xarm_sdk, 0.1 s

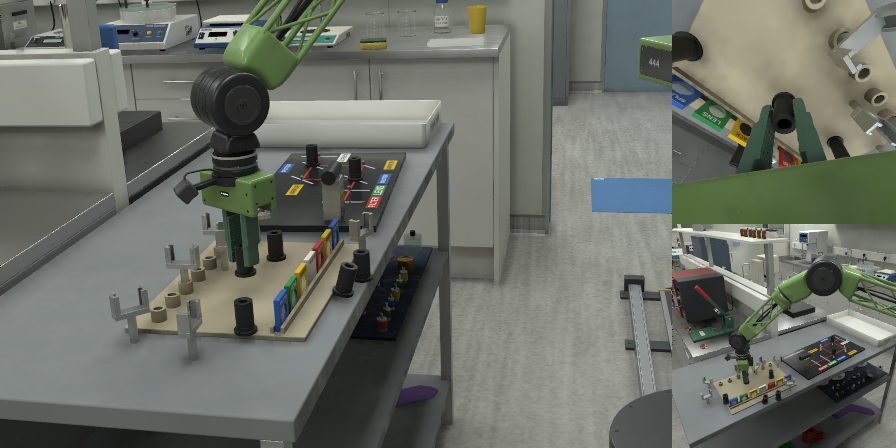R 1039 260 55, 0 0 -100, 54 -84 0, 24. Base. Camera 1196 1563 546, -21 -92 -32, -97 24 -6
arm.set_servo_cartesian([1038.6, 259.9, 55.3, 179.9, -0.1, 32.6])
arm.set_gripper_position(193)
base.move(0.0, 0.0, 0.0)

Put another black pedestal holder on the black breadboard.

arm.set_servo_cartesian([1030.9, 238.2, 91.3, 179.9, 0.0, 32.6])
arm.set_gripper_position(128)
